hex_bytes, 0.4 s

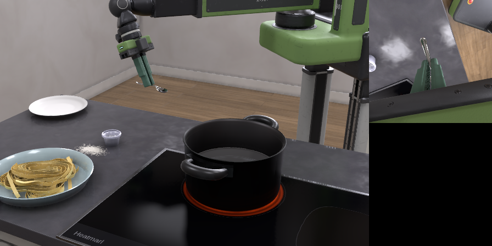R -117 497 1504, 34 90 -27, 65 -1 76, 6. Camera 624, 0 39 92, 100 0 0

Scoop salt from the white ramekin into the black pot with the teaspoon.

8676358AE849B08A03FFF
